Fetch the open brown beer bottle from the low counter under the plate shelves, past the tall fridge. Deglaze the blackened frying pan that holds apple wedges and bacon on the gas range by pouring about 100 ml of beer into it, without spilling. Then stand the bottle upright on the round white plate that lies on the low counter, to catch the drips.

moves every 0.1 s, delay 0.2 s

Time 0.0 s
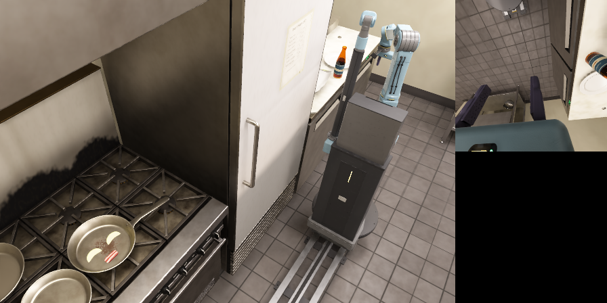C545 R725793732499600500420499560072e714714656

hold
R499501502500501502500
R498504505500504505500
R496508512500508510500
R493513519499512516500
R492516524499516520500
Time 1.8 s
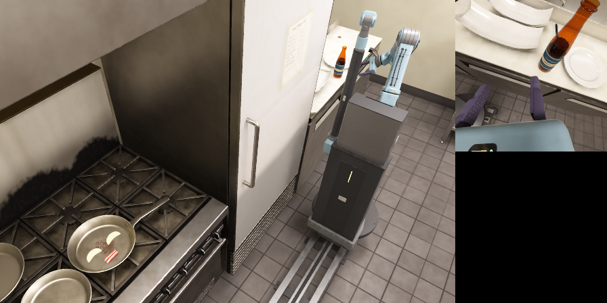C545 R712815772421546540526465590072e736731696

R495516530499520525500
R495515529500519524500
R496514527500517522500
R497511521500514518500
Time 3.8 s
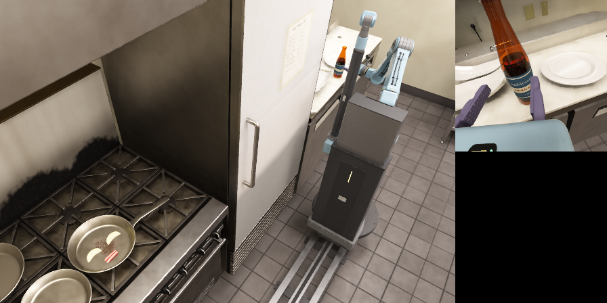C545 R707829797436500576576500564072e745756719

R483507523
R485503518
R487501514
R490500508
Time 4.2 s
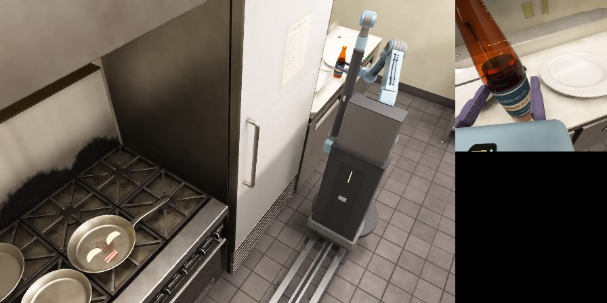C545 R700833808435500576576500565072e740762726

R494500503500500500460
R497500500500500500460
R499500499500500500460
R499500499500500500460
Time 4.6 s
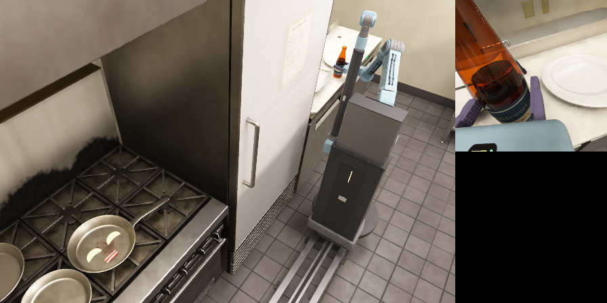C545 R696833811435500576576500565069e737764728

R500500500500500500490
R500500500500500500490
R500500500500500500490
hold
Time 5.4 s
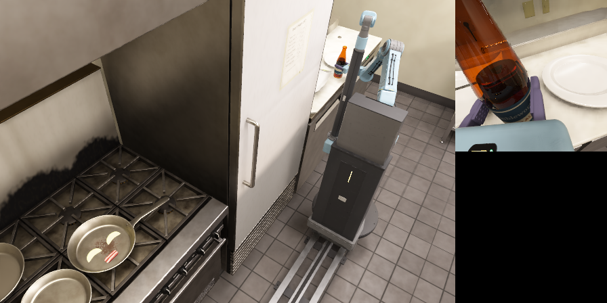C545 R695833811435500576576500565058e737764728

hold
hold
R502495499
R502487499
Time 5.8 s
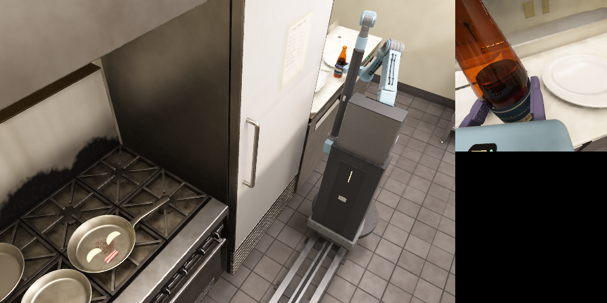C545 R696833811435500576576500565058e737764728

R502474499
R502464497
R507460488500499501500
R513462477500498501500
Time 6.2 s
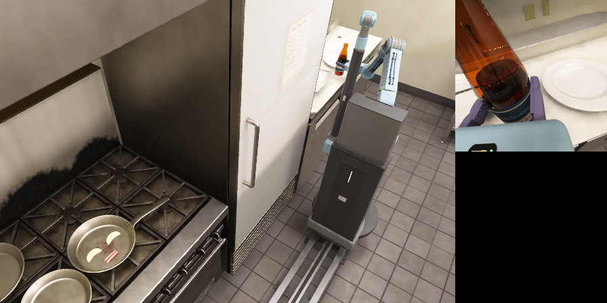C545 R696825810435500576576500565058e736760726

R518469468500497500500
R521475460500496500500
R523481455500496501500
R524484454500496501500
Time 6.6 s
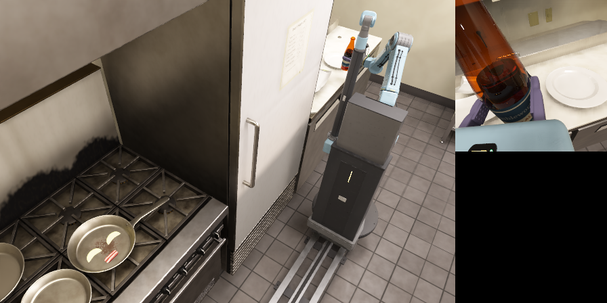C545 R703811799433500574574499567058e738746714

R524485453500495501500
R524486453500495500500
R525486452500496500500
R525486453500496501500
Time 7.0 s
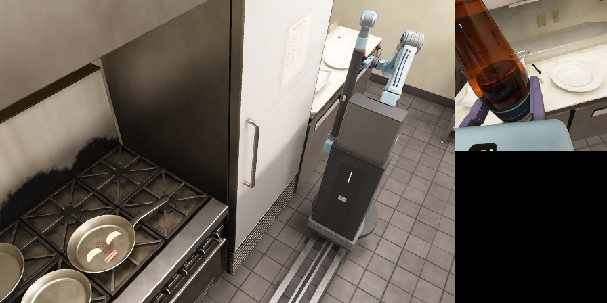C545 R713804778428500569569500572058e744736700

R523487456500495501500
R520489461500496501500
R514492472500497501500
R509494483
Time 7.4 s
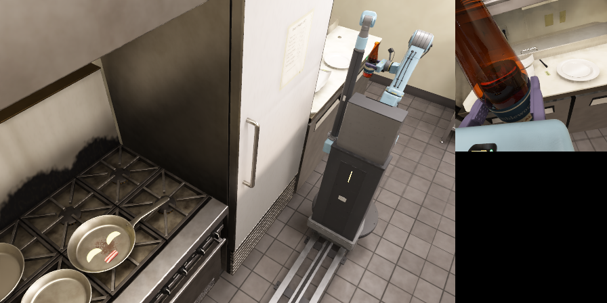C545 R724798758424500565565500576058e747729685

R504497493499499500500
hold
hold
R500500500
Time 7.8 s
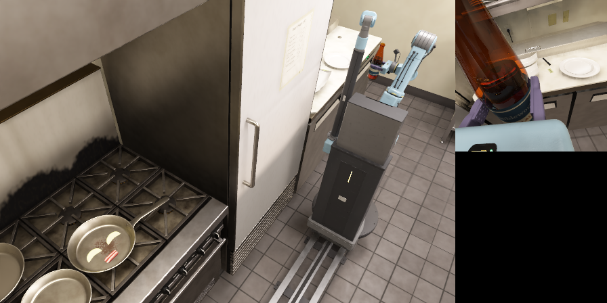C545 R727796752422500563563500578058e748727680

hold
B497500500
B493500500
B487500500
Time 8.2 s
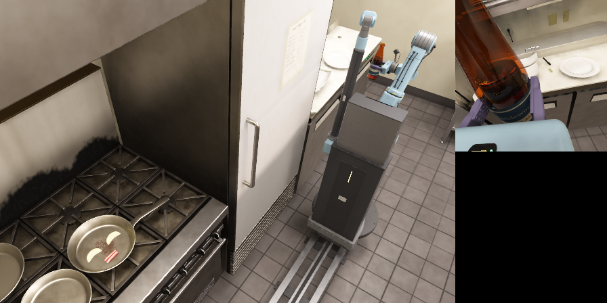C545 R727796752422500563563500578058e748727680

B482500500
B477499500
B472499500
B467500501
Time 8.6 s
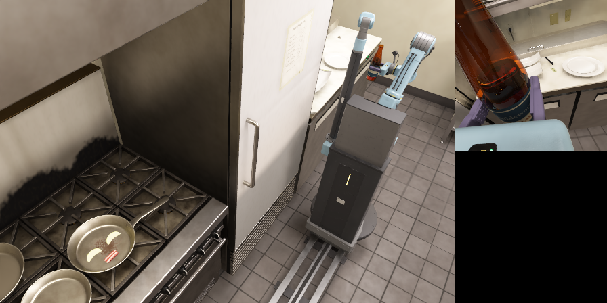C545 R723796747422500563563500578058e745727676

B463500501
B458499500
B454499500
B450499500
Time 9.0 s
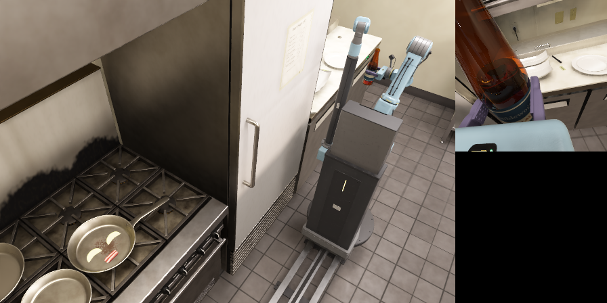C545 R714796734422500563563500578058e737727664

B446499501
R501499499 B443500501
B440499501
R500499500 B437499500
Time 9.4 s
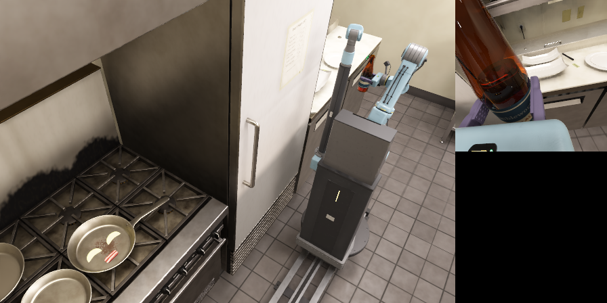C545 R701796716422500563563500578058e724727646

B435500500
B434499501
B431499501
B430499500
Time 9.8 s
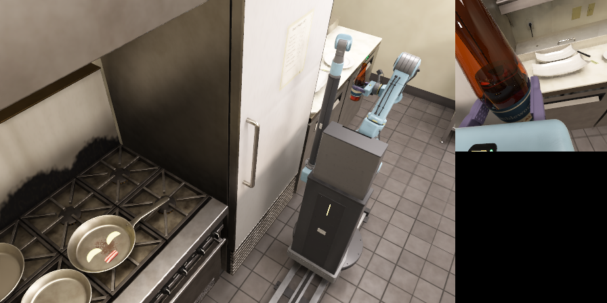C545 R684796694422500563563500578058e708727624

B430499500
B429499501
B429499501
B428500501
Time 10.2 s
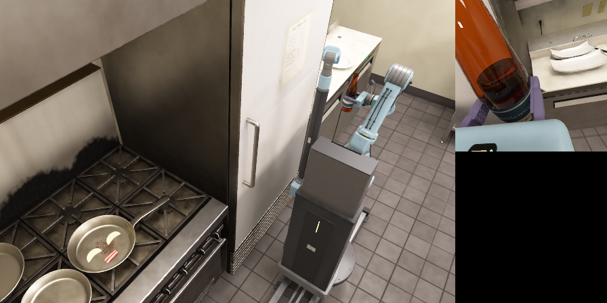C545 R666796668422500563563500578058e689727599

B430500500
B432499500
B433499501
B435500501
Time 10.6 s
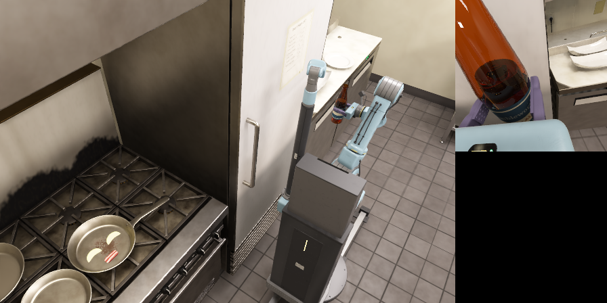C545 R647796643422500562562500578058e671727574

B435500501
B438499500
B442499500
B445500500
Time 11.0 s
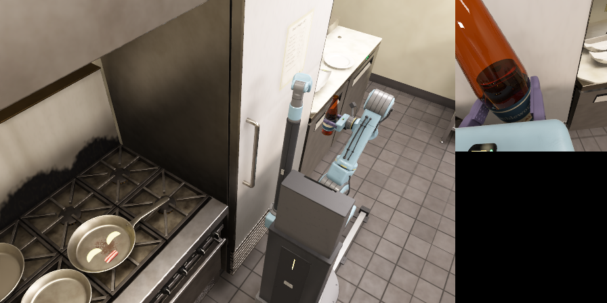C545 R629796620422500562562500578058e653727551

B448500501
B452499501
B457500500
B461500500
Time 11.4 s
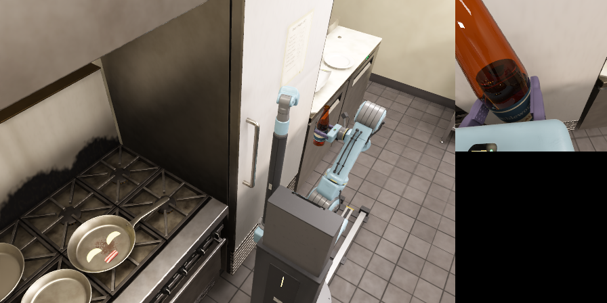C545 R615796600422500562562500578058e639727531

B466499501
B470500501
B475500500
B480500500
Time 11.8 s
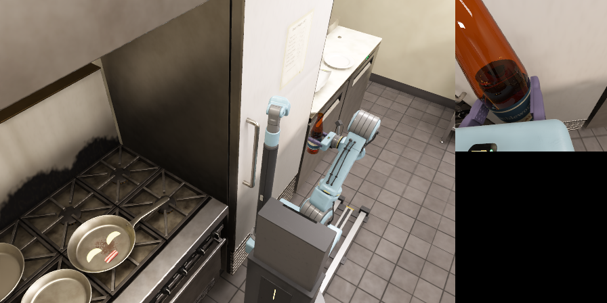C545 R606796587422500562562500578058e629727517

B485500500
B491500500
B496500500
B497500500
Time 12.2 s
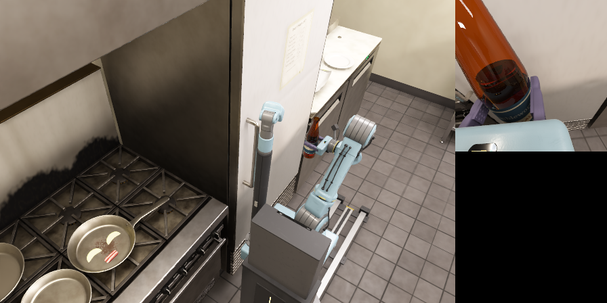C545 R600796580422500562562500578058e623727509

B494500500
B489500500
B483500500
B478500500
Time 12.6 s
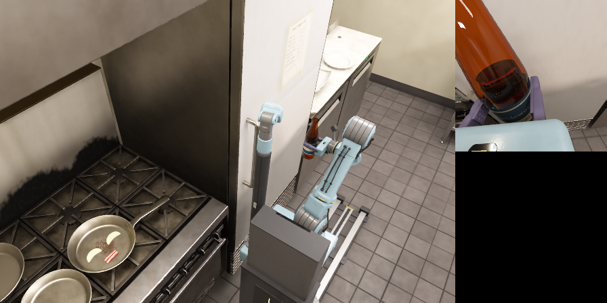C545 R599796579422500562562500578058e622727508

B473500501
B469500501
B464500500
B460500500
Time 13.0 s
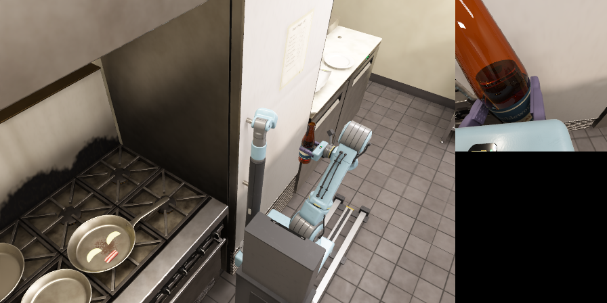C545 R593796571421500562562500579058e616727500

B457500501
B453500501
B449500501
B444500501
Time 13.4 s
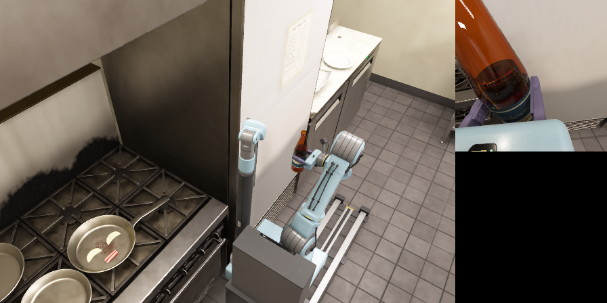C545 R582796556421500562562500579058e606727486

B442500501
B439500501
B437500501
B434500501
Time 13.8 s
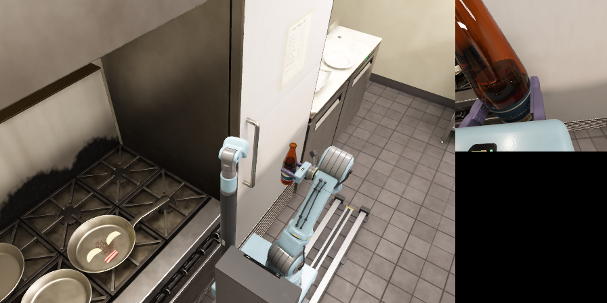C545 R567796536421500562562500579058e592727467

B433500501
B430500501
B430501501
B430501501
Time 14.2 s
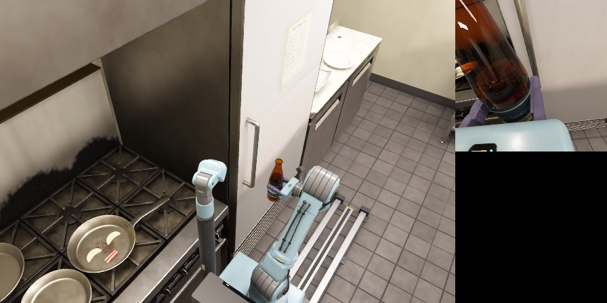C545 R549796512421500561561500579058e574727444

B429500501
B429500501
B428501501
B430501501
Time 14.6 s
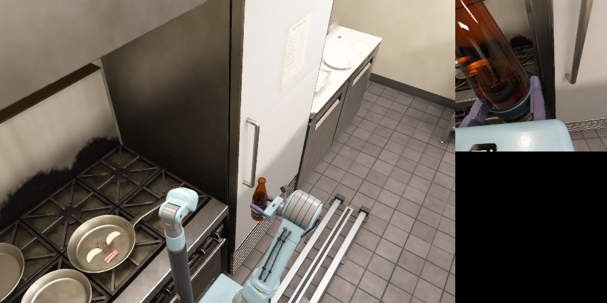C545 R531796487421500561561500579058e556727419

B430501501
B432501501
B434500501
B437501501
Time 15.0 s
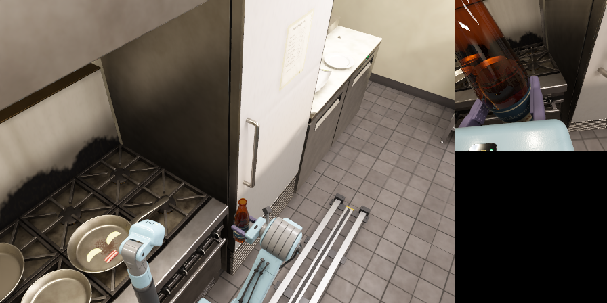C545 R512796462421500561561500579058e537727394

B439501501
B442500501
B444501500
B448501500
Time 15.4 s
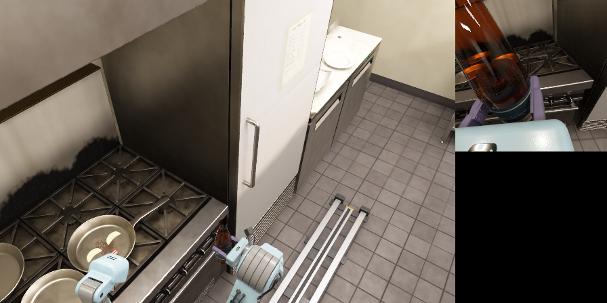C545 R495796440420500561561500580058e520727371

B451501501
B455501501
B460500501
B465501500
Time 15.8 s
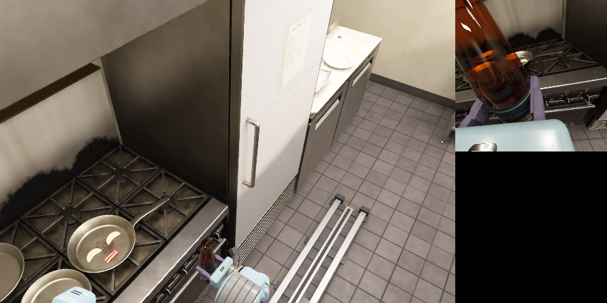C545 R481796421420500560560500580058e506727352

B469501500
B473500500
B477500501
B485500501
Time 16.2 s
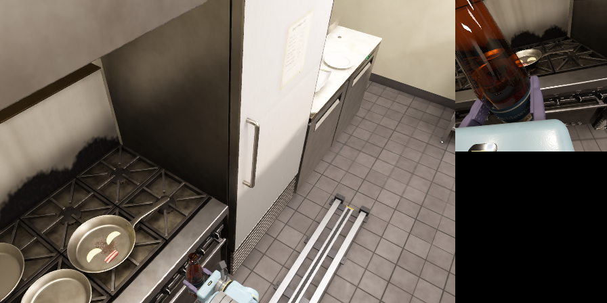C545 R472796409420500560560500580058e497727339

hold
hold
hold
hold
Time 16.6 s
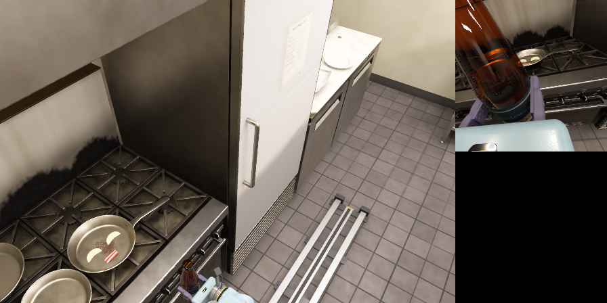C545 R469796405420500560560500580058e493727333

hold
R494501501498500501500
R485502502495500502500
R471504505492501503500
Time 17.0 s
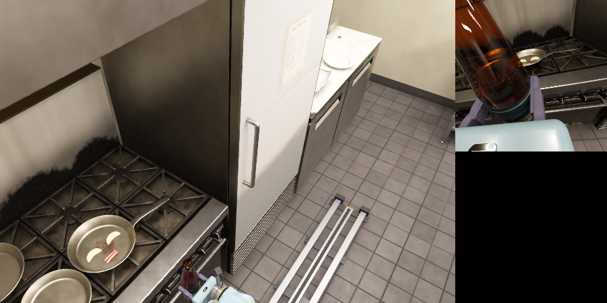C545 R469796405420500560560500580058e493727334

R460507507489501504500
R452509508486501505500
R448510508485501505500
R446510508485501505500
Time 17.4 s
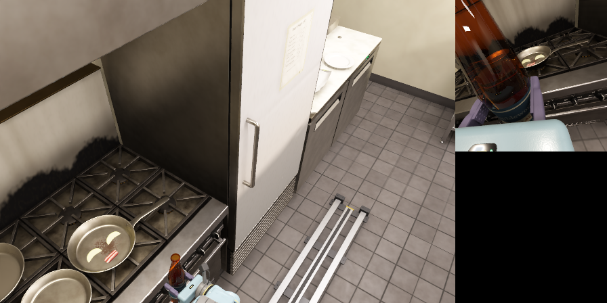C545 R455799408421504561561514578058e487726336

R446510508484501505500
R446510508484501505500
R446509508485501506500
R447509509485501506500
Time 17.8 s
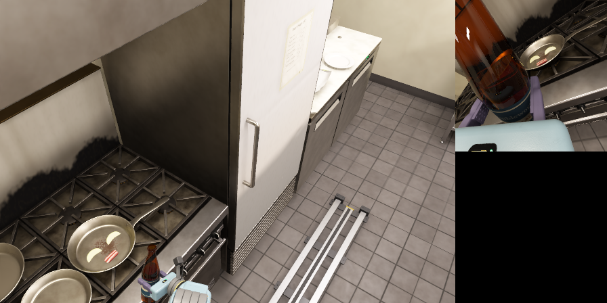C545 R431804412421512560560536572058e476726342

R447510509485501505500
R446510508485501505500
R446509508485501506500
R447509508484501506500
